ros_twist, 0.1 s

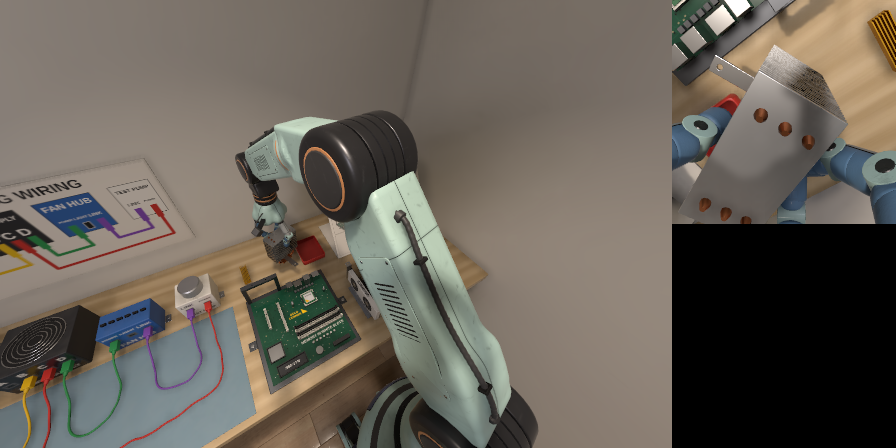R 547 114 176, 1 0 -100, 91 42 1, 29, tips 0 -43 147, 5 11 141, -8 11 141. Base. Camera 44 172 697, 63 -33 -70, -47 -88 0

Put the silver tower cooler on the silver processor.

twist: {linear: {x: -0.176, y: -0.009, z: 0.097}, angular: {x: -0.01, y: 0.00, z: 1.30}}
gripper: {position: 0.014}
thumb: {thumb_x: 0.000, thumb_y: 0.000, thumb_z: 0.000}
index: {index_x: 0.011, index_y: -0.003, index_z: 0.011}
middle: {middle_x: -0.011, middle_y: -0.006, middle_z: 0.005}
cmd_vel: {linear: {x: 0.000, y: 0.000}, angular: {z: 0.00}}
